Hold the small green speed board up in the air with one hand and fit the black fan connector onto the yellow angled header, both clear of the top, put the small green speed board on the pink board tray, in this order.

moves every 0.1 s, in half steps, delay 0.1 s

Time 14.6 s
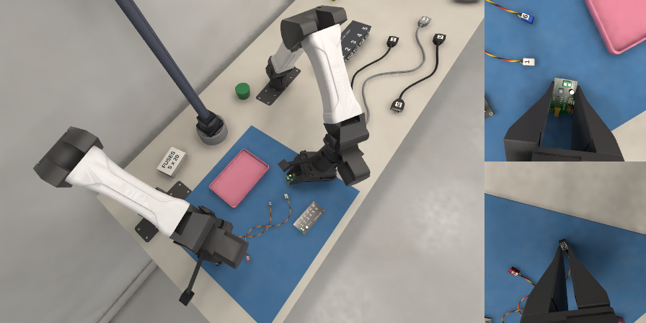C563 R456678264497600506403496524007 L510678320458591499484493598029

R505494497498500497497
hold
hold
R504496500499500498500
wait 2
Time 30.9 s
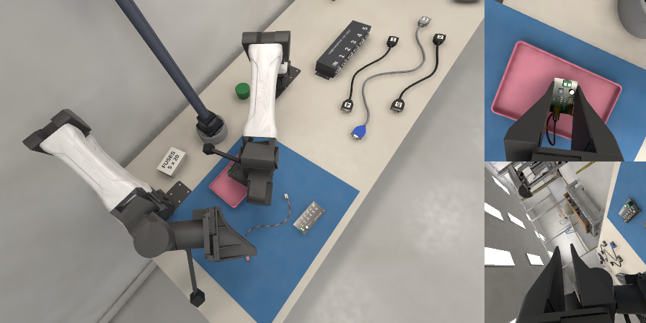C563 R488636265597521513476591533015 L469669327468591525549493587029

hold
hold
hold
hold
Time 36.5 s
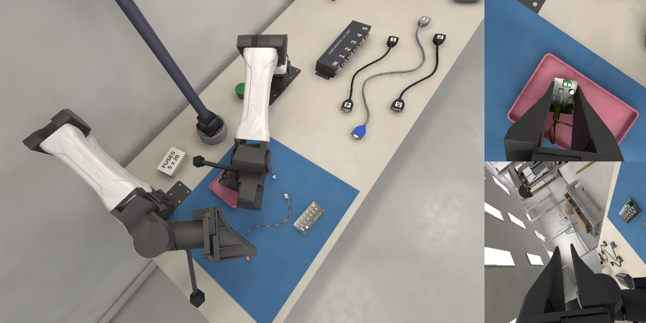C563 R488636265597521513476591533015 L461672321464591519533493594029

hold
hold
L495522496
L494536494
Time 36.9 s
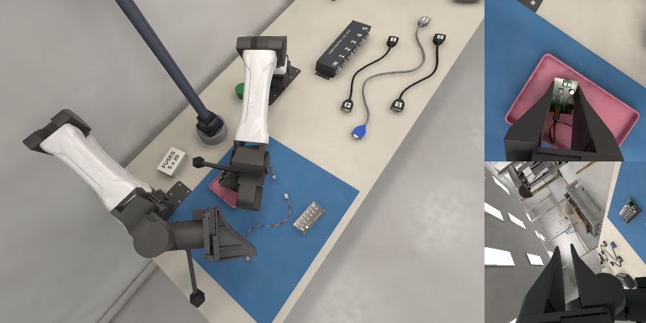C563 R488636265597521513476591533015 L461673321464591520533493594029

R502490492 L494544494
L497542499503500498500
L499538503
L500534504505500497500
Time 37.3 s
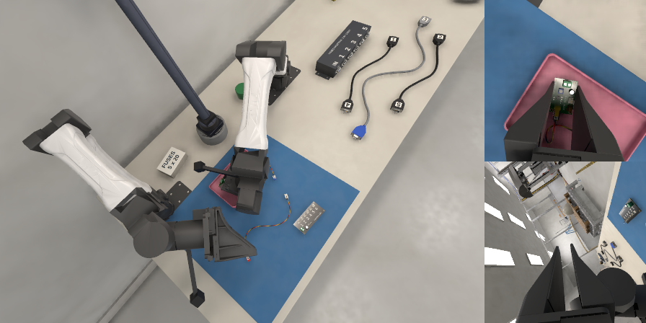C563 R488636265597521513476591533015 L460677320463591519533494594029

L502534506
L502534506
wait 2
L499528506505500497512
L496520505503500498500
L498518504
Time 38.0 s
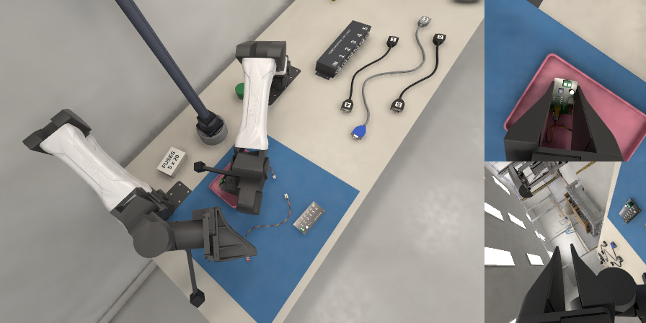C563 R488636265597521513476591533015 L460676320463591519533494594036

L499514503
hold
L498510501502500499500
L496492498499500498500
L496470493496500500500
L497446492
L498426494
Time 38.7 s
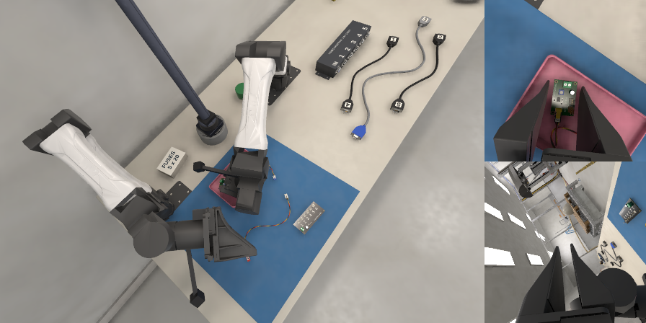C563 R488636265597521513476591533015 L460675320463591519533493594041

L497410495
L495404496
L496414498
L497432499
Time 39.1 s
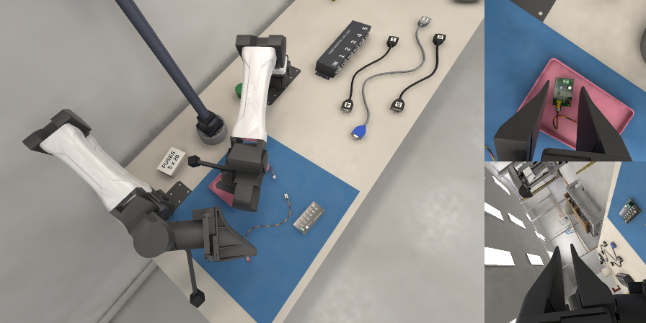C563 R488636265597521513476591533015 L460663319463591518533494594041

L496456500
L496470500
hold
hold
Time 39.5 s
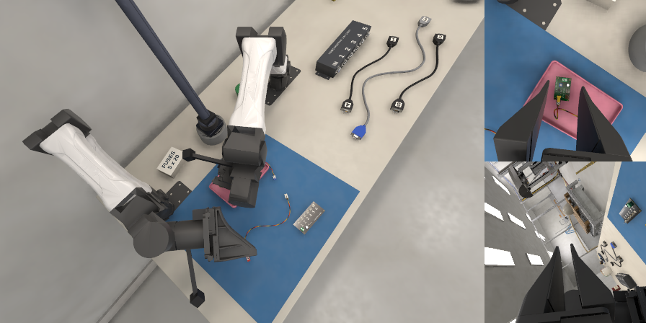C563 R488636265597521513476591533015 L460658319463591519533494594041

hold
hold
hold
hold
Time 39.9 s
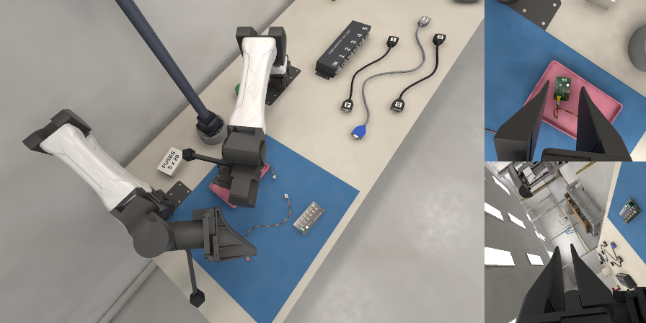C563 R488636265597521513476591533015 L460658319463591519533494594041

hold
hold
hold
hold
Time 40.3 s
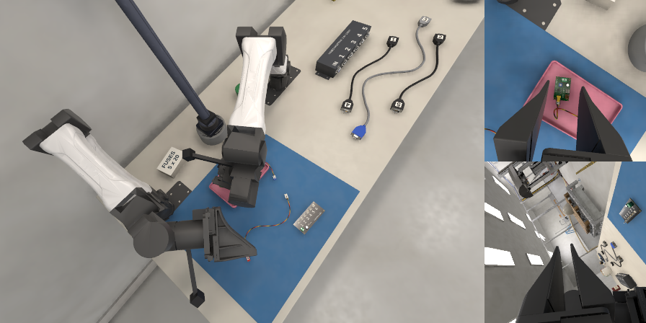C563 R488636265597521513476591533015 L460658319463591519533494594041

done
